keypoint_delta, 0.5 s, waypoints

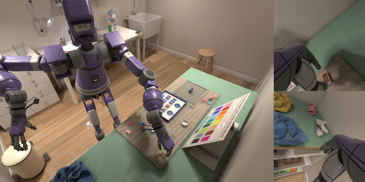R -574 667 421, 0 100 0, 10 0 -100, 96, tips 15 -12 123, 21 106 124, 4 106 125, -13 107 122. L 128 802 406, 0 100 0, -63 0 78, 21, tips 15 -21 124, 16 -72 125, 6 -43 74, -10 -40 66. Base. Camera 854, -2 65 76, 100 3 0

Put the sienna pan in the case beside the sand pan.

R500500500t500500500i500500500r500500500 L500528501504499496498499503t500499500i500501500m500500499r500500500 B500500500
